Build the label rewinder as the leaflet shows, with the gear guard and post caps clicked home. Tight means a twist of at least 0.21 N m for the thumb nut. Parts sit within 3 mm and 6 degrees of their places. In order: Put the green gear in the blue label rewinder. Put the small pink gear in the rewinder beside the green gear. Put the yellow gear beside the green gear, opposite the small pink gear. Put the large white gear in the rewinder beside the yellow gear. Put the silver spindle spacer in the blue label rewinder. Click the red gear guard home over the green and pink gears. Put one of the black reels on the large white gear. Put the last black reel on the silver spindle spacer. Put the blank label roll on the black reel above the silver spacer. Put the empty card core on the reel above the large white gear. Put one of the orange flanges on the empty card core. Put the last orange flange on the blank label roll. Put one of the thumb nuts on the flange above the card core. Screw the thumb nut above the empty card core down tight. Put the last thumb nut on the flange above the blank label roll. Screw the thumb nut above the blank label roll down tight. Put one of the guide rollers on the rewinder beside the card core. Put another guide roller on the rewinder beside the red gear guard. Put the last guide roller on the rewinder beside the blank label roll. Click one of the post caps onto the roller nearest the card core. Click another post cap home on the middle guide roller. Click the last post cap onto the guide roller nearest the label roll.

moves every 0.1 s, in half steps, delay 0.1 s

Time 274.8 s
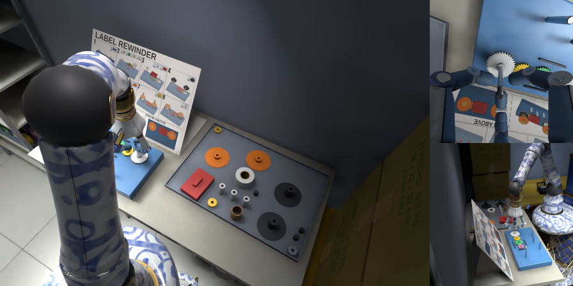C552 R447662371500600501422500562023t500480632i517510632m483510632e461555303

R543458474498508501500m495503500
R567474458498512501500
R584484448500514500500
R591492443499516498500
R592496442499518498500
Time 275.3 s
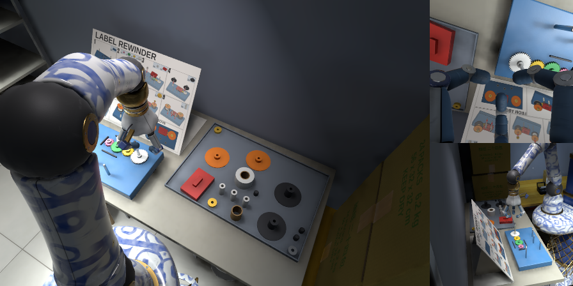C552 R462654362499600501428499569035t500474632i522513632m478513632e460551289

R594498441497520499500
R596500440497520499500
R595500443499520498500
R594500441499522498500
R594500441499522498500
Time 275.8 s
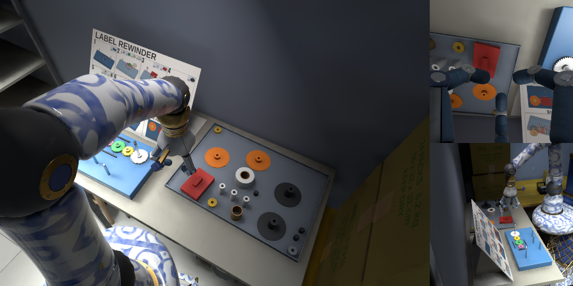C552 R487654347500600501442499581036t500474632i522513632m478513632e460550281

R594500441497522499500
R594500441497522499500
R594502441499522498500
R594506441499522498500
R594506441497522499500
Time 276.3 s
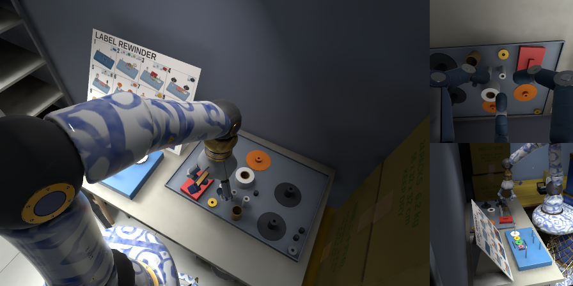C552 R512654331499600501459499591036t500474632i522513632m478513632e464550281

R595510443497520499500
R595514443499520498500
R594520441498520496500
R592524442498520496500
R590532445499518498500
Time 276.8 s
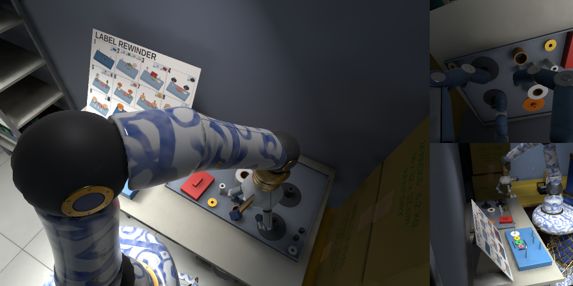C552 R536658316499600500477499597036t500474632i522513632m478513632e476553285

R589542448499516498500
R579556452499514498500
R569568459498512496500e575532511
R551572471498508496500
R530568483499504498500
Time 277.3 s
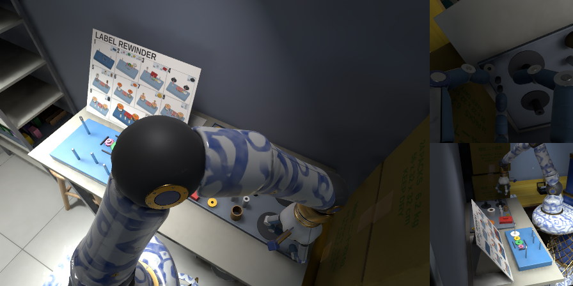C552 R556671304499600500490500599036t500474632i522513632m478513632e495561289

R513552494
R504534498
R502516499
hold
hold
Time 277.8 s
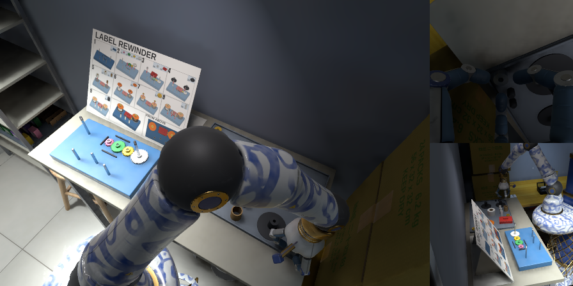C552 R559681302500600500491500600036t500474632i522513632m478513632e500564290

hold
R501502502
R503504503
R506506504
R503508503
R500508500
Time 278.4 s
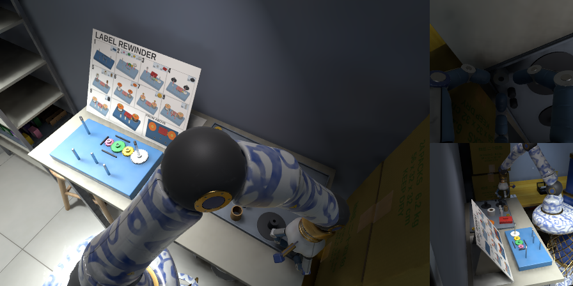C552 R560682303500600500491500600036t500474632i522513632m478513632e501565291

R499508498
R500508500
R500508500
R500508500t500506500i496497500m504498500
R500508500
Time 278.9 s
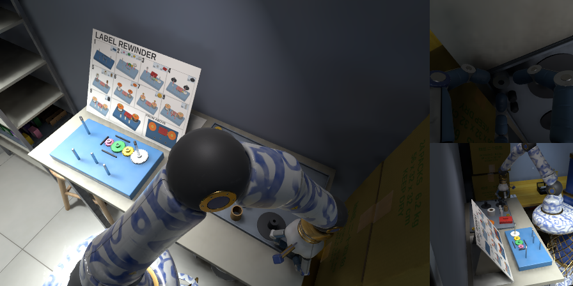C552 R560685303500600500491500600034t500475632i522513632m478512632e502566291

R500508500m504498500
Rt500503500i496498500m504498500
Rt500502500i496498500m504498500
Rt500502500i496498500m504498500
Rt500503500i496498500m504497500
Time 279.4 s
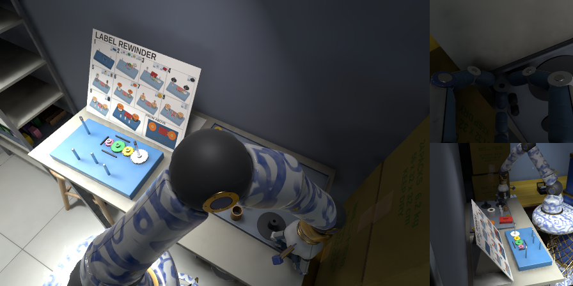C552 R560686303500600500491500600021t500481632i516510632m484509633e503566291

Rt500499500i500499500m501500500
Rt500503498i495497496m505497496
Rt500507495i489494492m511494492
Rt500510494i486492490m514492490
Ri487493491m513493491
Rt500508495
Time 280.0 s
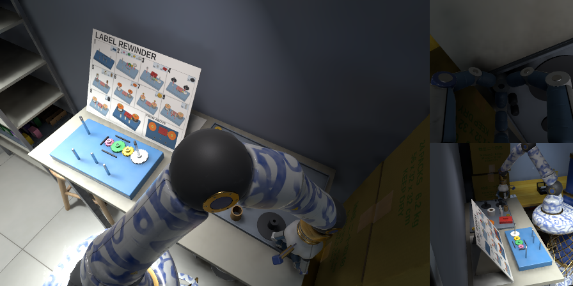C552 R560686303500600500491500600018t500483631i515508632m485508632e503566291

R500492500
R500480500
R493458503
R484434509
R467418519500498500500
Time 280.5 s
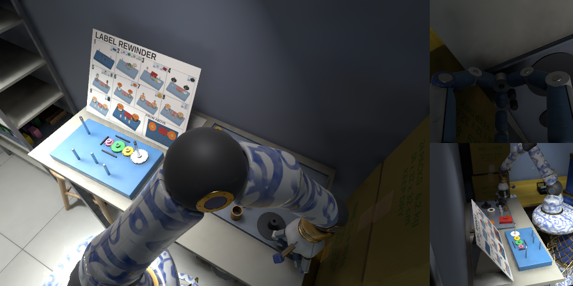C552 R559679303500600500491500600018t500483631i515508632m486508632e497562290

R448418531500496500500
R433426541500496500500
R422440545501494502500
R413452551499494503500
R408462554499492503500
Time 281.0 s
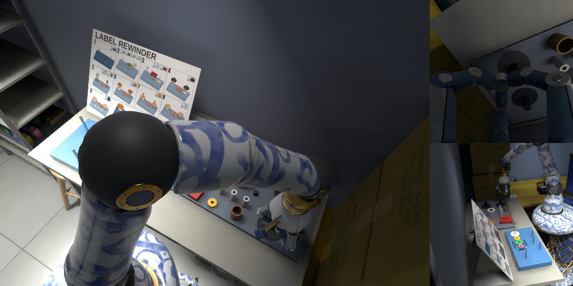C552 R543660312501600500487500599018t500483631i515508632m486508632e477553285

R405470557501492502500
R404476555501492502500
R403480558499492503500
R403484558500490504500
R403488558502490504500
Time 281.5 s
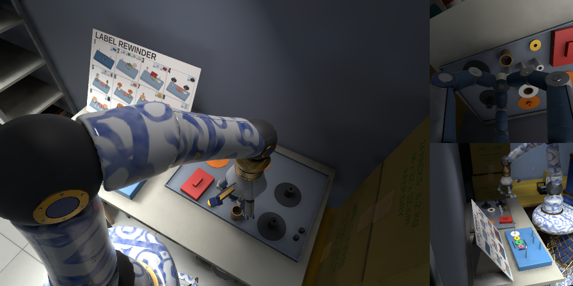C552 R518653327501600500480501598018t500483631i515508632m486508632e463550280

R403492558501490502500
R401494559501490502500
R401498559501490502500
R401500559501490502500
R401500559501490502500
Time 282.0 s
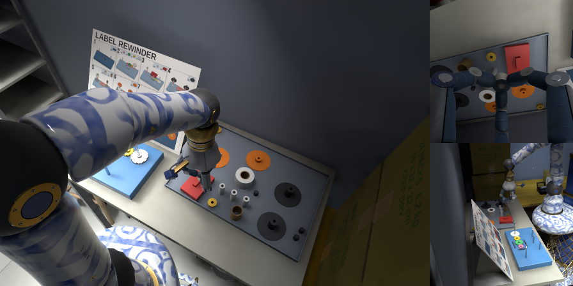C552 R493652341501600500471501596018t500483631i515508632m486508632e458550279

R401500559502490504500
R400500557502490504500
R400500557501490502500
R401502559501490502500
R399502559501490502500
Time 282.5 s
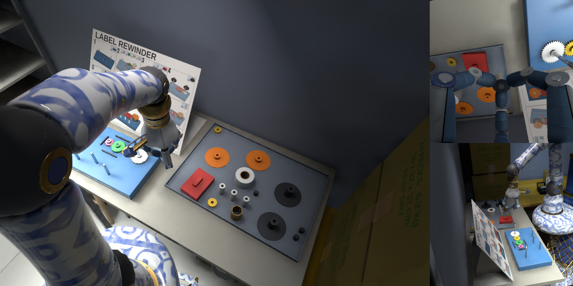C552 R467651356501600500463501593018t500483631i515508632m486508632e459551286

R399500559501490502500
R401500559501490502500
R402502556501490502500
R400502557501490502500
R400502557501492502500
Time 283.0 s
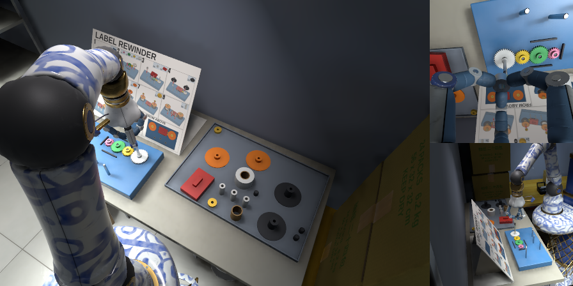C552 R441651371501600499455501589018t500483631i515508632m486508632e458555302

R401502559502492504500
R403500558501492502500
R402500556503492501500e477540571
R402502556503492501500
R411506552503492501500
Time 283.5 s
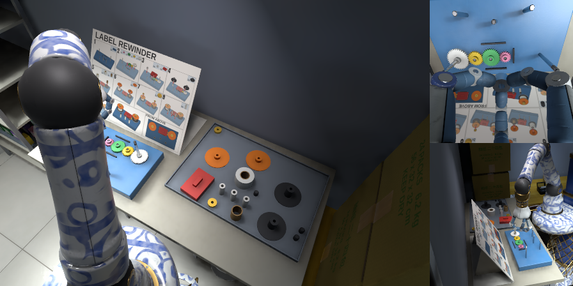C552 R416651386501600499449501586018t500483631i515508632m486508632e452564321

R422510545503494501500
R442512532501496502500
R465514520t500508496i486494491
R484512509
R495506504
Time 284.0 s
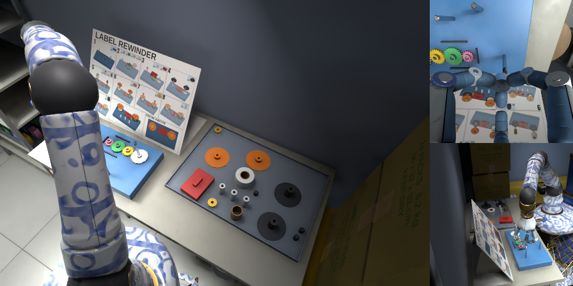C552 R400654395500600499445501584018t500483631i515508632m485508632e445573330

R498502501503500501500
R500500500
hold
hold
hold
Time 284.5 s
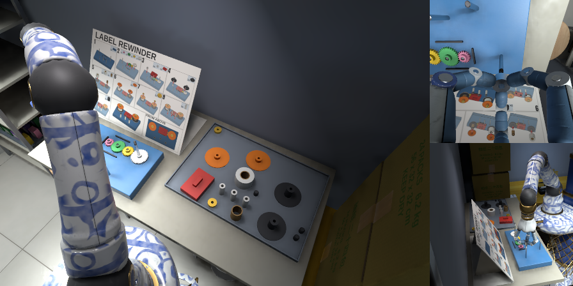C552 R400655395500600500445500584018t500483631i515508632m485508632e445572330

hold
R500502500
R499504498
R499506498
R500508500
R502508499
R502508499
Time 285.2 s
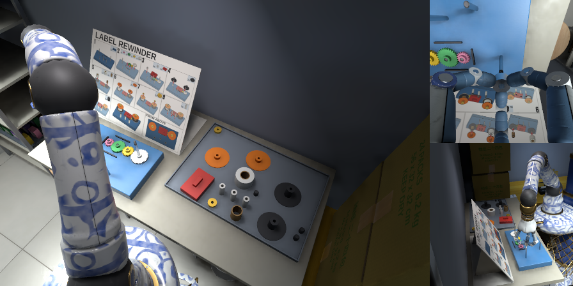C552 R400656395500600500445500584018t500483631i515508632m485508632e445573330

R500508500
R500510500
R500508500
R500508500
hold
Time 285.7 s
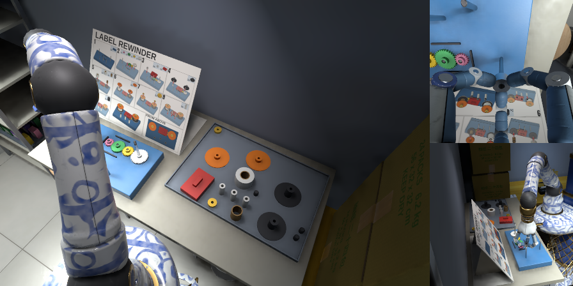C552 R400659395500600500445500584018t500483631i515508632m485508632e445573331

hold
hold
R500504500
R500512500
R500522500
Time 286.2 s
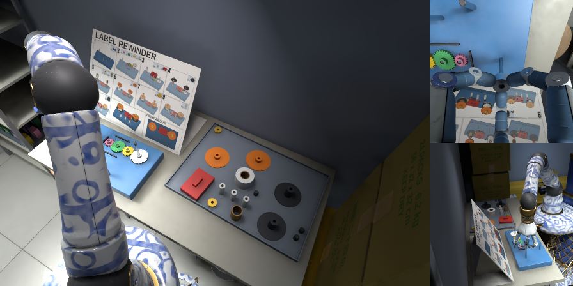C552 R400660395500600500445500584018t500483631i515508632m485508632e445574331

R500532500
R500540500
R500544500
R500544500
R500544500
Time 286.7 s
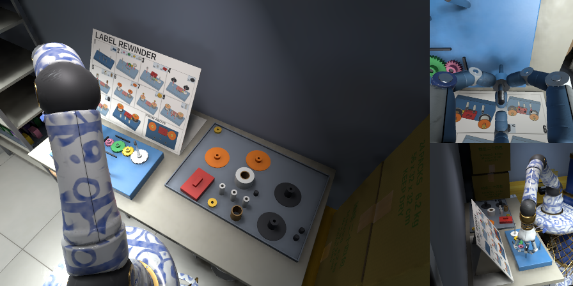C552 R400671394500600500445500584018t500483631i515508632m485508632e444576334

R501540502
R503534501
R501526502
R500516500
R500508500
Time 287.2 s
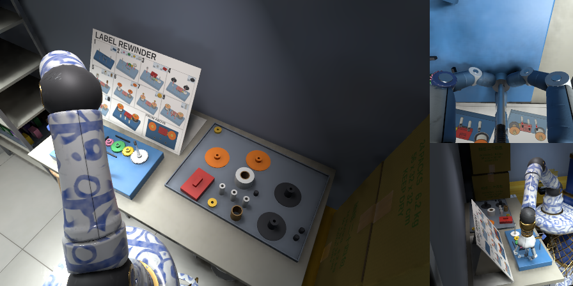C552 R400679394500600500445500584018t500483632i515508632m485508632e443579336

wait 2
R501500502t500504498i493497496m507496496
R501498502t500500501i499500500m501500500
Rt500499500i501500500m499500500
Rt500498500i501501500m498501500
R500500500t500498499i502501499
Rt500497500i502502500m498502500
Rt500497500i503502500m497502500
Rm497502500
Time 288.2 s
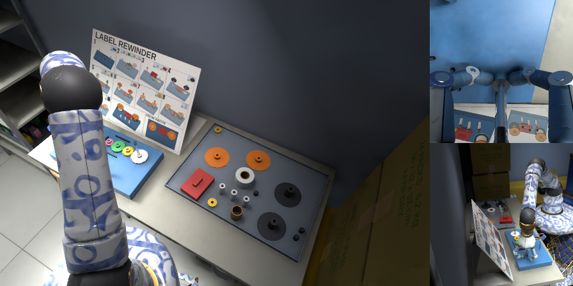C552 R400679395500600500445500584026t500478632i518510632m482510632e443579336

hold
Ri501501500
R500494500i501501501
R500488500
R500474500t500500501
R500462500
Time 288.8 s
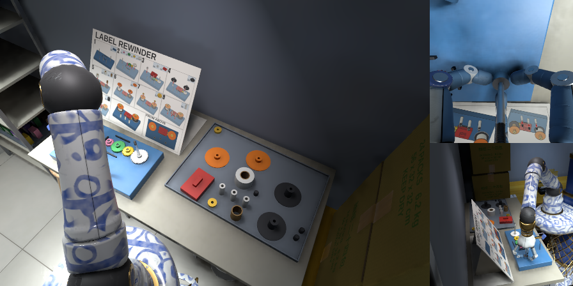C552 R400677395500600500445500584030t500477632i520512633m480511632e444578335

R502450499
R502444499
R500440500
R501438497
R511438495
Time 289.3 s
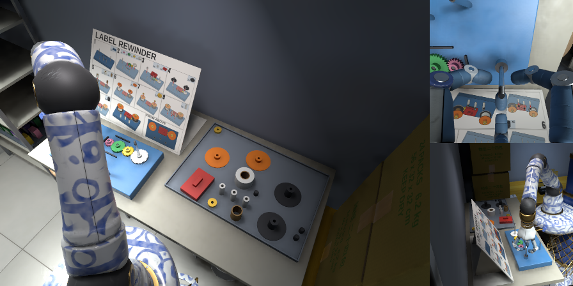C552 R400663395500600501445499584030t500477633i520512633m480511632e445573331

R526442489
R552448475
R574454465
R575466467
R559478474
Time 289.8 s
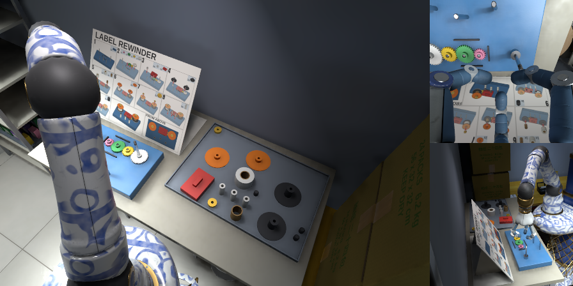C552 R412649389500600501445499584030t500477633i520512633m480511632e452564320

R531490486497500499500
hold
hold
hold
R502500499t500499500m499501501
